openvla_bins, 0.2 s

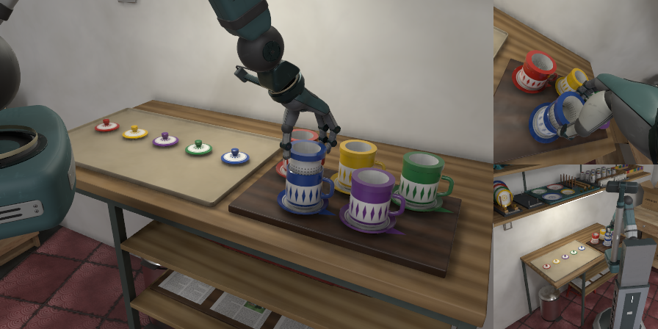R 116 -31 824, 0 90 44, 89 -20 41, 71, tips 16 5 124, 21 90 125, 4 91 125. Base. Camera 484, 0 -90 -44

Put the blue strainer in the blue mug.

128 142 135 128 128 128 149 128 128 128 128 128 128 128 128 128 128 128 128
